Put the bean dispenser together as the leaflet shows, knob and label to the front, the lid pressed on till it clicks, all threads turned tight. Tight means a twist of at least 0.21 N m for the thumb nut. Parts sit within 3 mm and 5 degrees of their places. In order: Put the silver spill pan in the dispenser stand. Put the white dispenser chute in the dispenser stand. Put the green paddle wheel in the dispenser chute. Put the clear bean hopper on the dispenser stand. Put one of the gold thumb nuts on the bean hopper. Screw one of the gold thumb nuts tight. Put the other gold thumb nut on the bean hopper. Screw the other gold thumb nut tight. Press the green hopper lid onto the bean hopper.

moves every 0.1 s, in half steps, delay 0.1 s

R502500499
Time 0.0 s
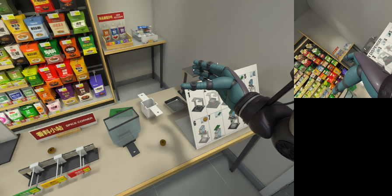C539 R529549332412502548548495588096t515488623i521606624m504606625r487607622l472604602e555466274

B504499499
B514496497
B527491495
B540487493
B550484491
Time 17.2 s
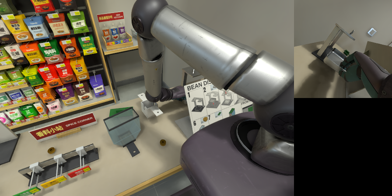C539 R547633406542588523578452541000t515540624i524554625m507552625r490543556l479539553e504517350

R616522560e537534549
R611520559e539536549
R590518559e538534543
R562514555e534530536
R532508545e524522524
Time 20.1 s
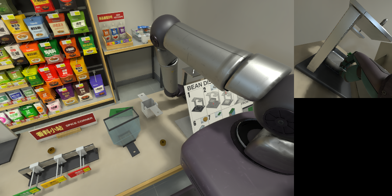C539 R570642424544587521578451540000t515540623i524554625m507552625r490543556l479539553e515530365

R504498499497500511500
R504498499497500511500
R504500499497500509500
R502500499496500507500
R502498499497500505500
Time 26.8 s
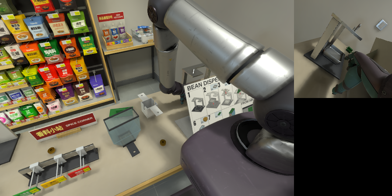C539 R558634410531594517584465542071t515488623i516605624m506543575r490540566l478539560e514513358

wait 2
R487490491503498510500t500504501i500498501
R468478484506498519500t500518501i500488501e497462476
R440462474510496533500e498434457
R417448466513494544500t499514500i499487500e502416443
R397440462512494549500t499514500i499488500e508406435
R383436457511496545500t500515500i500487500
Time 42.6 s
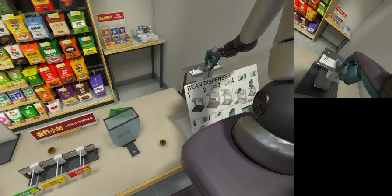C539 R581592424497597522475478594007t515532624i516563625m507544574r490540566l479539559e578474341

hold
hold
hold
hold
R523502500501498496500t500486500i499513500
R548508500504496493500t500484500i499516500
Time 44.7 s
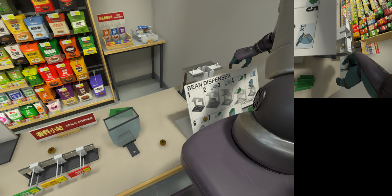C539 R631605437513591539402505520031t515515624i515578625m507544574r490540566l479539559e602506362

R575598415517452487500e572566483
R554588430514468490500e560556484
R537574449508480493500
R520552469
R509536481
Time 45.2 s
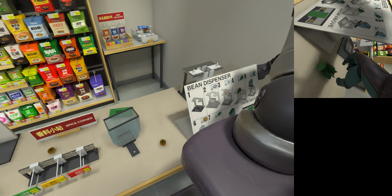C539 R645624423507586551402514489031t515515624i515578625m507544574r490540566l479539559e615519359

hold
R500508494
hold
hold
hold
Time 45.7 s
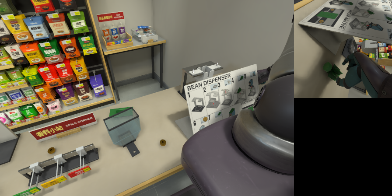C539 R646629420507585552402515488031t515515624i515578625m507544574r490540566l479539559e617522359

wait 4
R502516493
R505534488
R508548483
R509550483
R508548483
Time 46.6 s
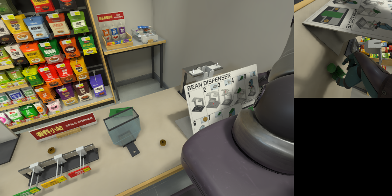C539 R647634419507585552402515488031t515515624i515578625m507544574r490540566l479539559e618525359

R505546482
R504536484
R505526488
R502514493
hold
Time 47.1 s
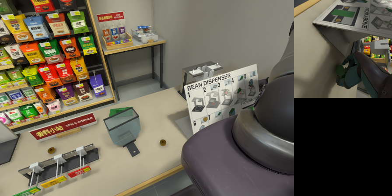C539 R648643416507585552402515488031t515515624i515578625m507544574r490540566l479539559e620532359

hold
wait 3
Rt500506500i500495500
hold
hold
Rt500504500i500496500
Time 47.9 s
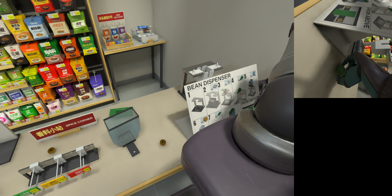C539 R648643416507585552402515488024t515520624i515574625m507544574r490540566l479539559e620532359

Rt500504500i500496500
Ri500496500
Rt500504500i500496500
Rt500504500i500496500
Rt501505499i501495499
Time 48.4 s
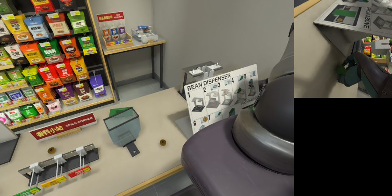C539 R648643416507585552402515488018t515524625i515570625m507544574r490540566l479539559e620532359

Rt501517495i502483495m500500497r500501498l500501498
Rt503528490i504472490r500500497l501500497
Rt503531488i505470488m500500497
Rt503531488i505469488m500500497r500500497l501501497
Rt503530489m500500497r500500497l501500498
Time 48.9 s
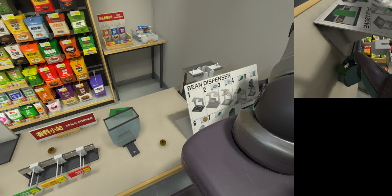C539 R648643416507585552402515488014t515527624i521569625m507544571r490540563l479539557e620532359

R499500496500498500500i496469487m500500497l500500498
Rt510529489i495469486m500500497r500500497l500500498
hold
Rt513530489i498469487m500500497r500501497l500501498
R498494499i504471489m500500497l500501498
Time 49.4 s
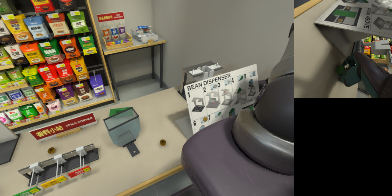C539 R649643416506585552402515487015t516526624i515568625m507544567r491540559l479540553e620533359

R496478501t504532488m500500497
R493458506t501532488m500501498r499501498l500501499
R486436517498500499500e484454503
R476420526493500496500
R461402543488498493500t498531488i505470488r500502499l500501499
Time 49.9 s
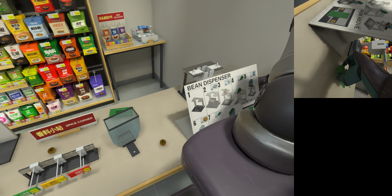C539 R647636418507586551402515487015t521527624i515568625m507545563r490541556l478541551e619529359

R446390556481498491500
R433378563478496488500
R428372561478496488500t505530488i494469486
R425364543480494489500t511529489i491469486e417426510
R425360520483494491500t514529489e424418495
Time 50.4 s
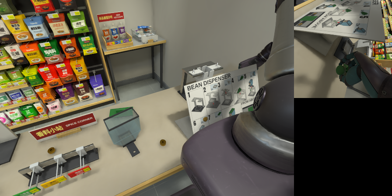C539 R636614429512591539404520482013t509528623i523568626m507545563r490543556l478542551e604515364

R427358492488492493500t513531488i500469487e429404477
R427362471493490496500e431398464
R415376458499488498500t502532488i502470488e431392449
R397396453506488500500
R375438458513490500500
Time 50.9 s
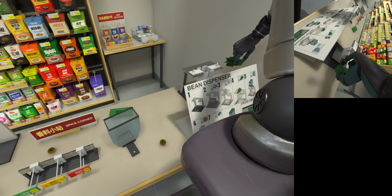C539 R620586427513593535406523475015t521526624i522568626m507545563r490543556l478542551e589495360

R361478466518492503500i499469487
R357514475520494505500
R368534483520496505500
R400546488516498504500i505471489
R436550490
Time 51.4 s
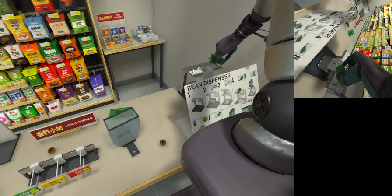C539 R593584422510588547407524473015t521526624i515568625m507545563r490543556l478542551e576479349

R469544494506500500500e504506505
R486532496t499530488i505470488
R497518497
hold
Rt503531488i493468486
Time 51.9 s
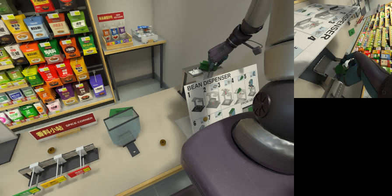C539 R587592422510586550407525474013t515527624i530566626m507545563r490543556l478542551e575480349

Rt510530488i490468485
R499500498t513529489
Ri500469486
Ri502470488
Rt501531488
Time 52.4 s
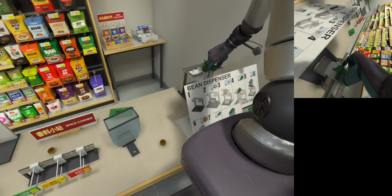C539 R587592422509586550407525474015t523526624i515567625m507545563r490543556l478542551e575480349

hold
Rt498531488
hold
hold
hold
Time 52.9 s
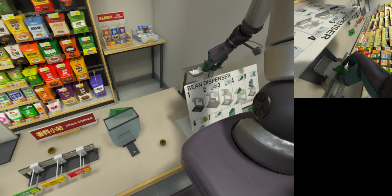C539 R587592422509586550407525474015t522526624i517568625m507545563r490543556l478542551e575480350

R501500498502494501500
R503500495507488502500
R505502494511478503500t498531488
R505504494516472504500
R505506496516470504500
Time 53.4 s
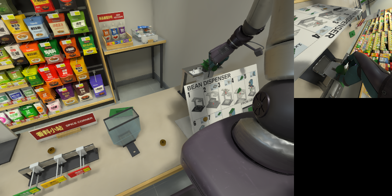C539 R587592421505584554409525468015t520526624i517568625m507545563r490543556l478542551e576480350

R505508496514472504500
R503520497509480502500
R503530497
R499532498
R499526498
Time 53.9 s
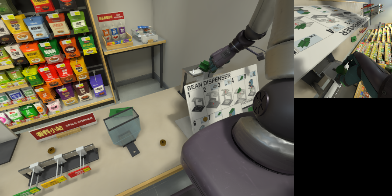C539 R587596422495580559414527456015t519527624i517568625m507545563r490543556l478542551e581483352

hold
R501506496502500499500
Rt500530489i503469487
hold
R499498498
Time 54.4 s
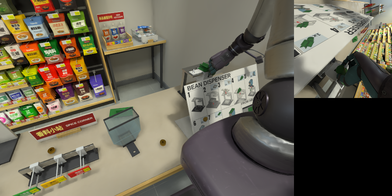C539 R587599421494580560414527456015t517527624i519568626m507545563r490543556l478542551e582484353

hold
hold
Rt504531489
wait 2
Rt505531488l501498502
hold
Rl501498502
Rl501498502
